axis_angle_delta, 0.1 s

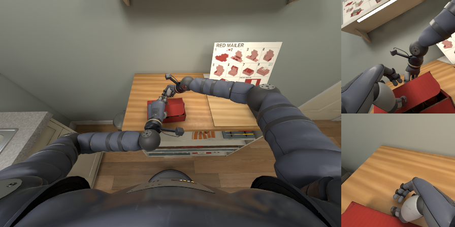R 610 43 923, -26 55 -79, 97 10 -24, 16, tips 15 31 125, 23 63 125, 6 62 126, -10 40 66, -21 39 59. L 452 27 1029, 59 -19 -79, -81 -9 -58, 33, tips 15 -23 124, 24 -70 126, 6 -71 125, -10 -40 66, -21 -39 59. Base. Head 0 57. Camera 119 -1 1495, 54 0 -84, 0 -100 0

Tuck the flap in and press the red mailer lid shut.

right position: -0.2 0.0 0.0; rotation: 0.67 0.66 -0.34 0.1; gripper: 1.6; thumb: 0.0 -0.1 0.0; index: 0.0 0.0 0.0; ring: 0.0 0.0 -0.1; little: 0.0 0.0 0.0
left position: 0.6 0.1 -0.9; rotation: -0.25 -0.97 -0.07 1.0; gripper: 3.3; thumb: -0.1 0.0 0.0; index: 0.0 0.0 0.0; middle: 0.0 0.0 0.0; ring: 0.0 0.0 0.0; little: 0.1 0.0 -0.1
base: 0.0 0.0 0.0
